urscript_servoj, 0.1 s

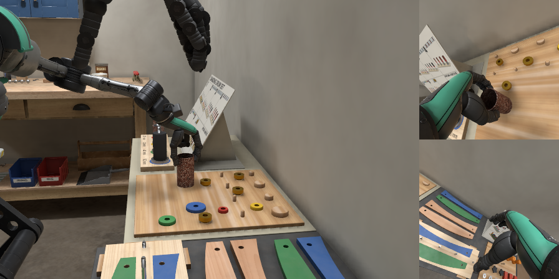R joints 108 88 -66 113 -91 91 -155, 417 -384 414, 0 0 -100, 100 0 0, 96, tips 15 -12 123, 21 106 124, 4 106 125, -13 107 122, -28 104 102. L joints 53 59 -64 112 30 -83 84, 505 276 79, 1 1 -100, -85 -53 -1, 46, tips 15 -14 125, 24 -75 125, 7 -75 125, -10 -40 66, -21 -39 59. Torso joints 289. Base. Camera 439 -808 445, 12 95 -27, 99 -12 1
servoj([1.8825, 1.5299, -1.1503, 1.9726, -1.5831, 1.5846, -2.7036]) # right
rq_move(0) # right
set_thumb([0.015, -0.012, 0.123]) # right
set_index([0.021, 0.106, 0.124]) # right
set_middle([0.004, 0.106, 0.125]) # right
set_ring([-0.013, 0.107, 0.122]) # right
set_little([-0.028, 0.104, 0.102]) # right
servoj([0.9328, 1.0379, -1.1183, 1.9633, 0.5285, -1.4478, 1.4682]) # left
rq_move(132) # left
set_thumb([0.015, -0.014, 0.125]) # left
set_index([0.024, -0.075, 0.125]) # left
set_middle([0.007, -0.075, 0.125]) # left
set_ring([-0.010, -0.040, 0.066]) # left
set_little([-0.021, -0.039, 0.059]) # left
set_torso([0.289])
set_base([0.000, 0.000, 0.0000])

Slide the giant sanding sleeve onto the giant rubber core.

rq_move(175) # left
set_thumb([0.016, -0.026, 0.123]) # left
set_index([0.023, -0.073, 0.125]) # left
set_middle([0.007, -0.073, 0.124]) # left
set_ring([-0.010, -0.040, 0.064]) # left
set_little([-0.021, -0.039, 0.057]) # left
set_base([0.000, 0.000, -0.0001])
